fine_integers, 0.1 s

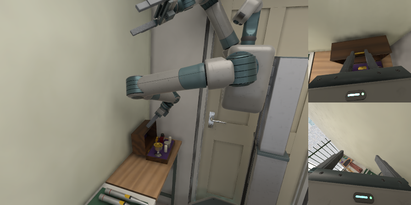R 451 353 776, 49 76 -42, 59 -65 -48, 128. L 568 -4 191, 58 9 -81, 15 -99 0, 40. Camera 83 956 661, 41 -87 -28, -90 -43 3
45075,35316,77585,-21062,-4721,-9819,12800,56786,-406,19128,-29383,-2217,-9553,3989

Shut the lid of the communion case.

45047,35297,77596,-21064,-4724,-9822,12800,56175,-497,19231,-29405,-2230,-9571,2947
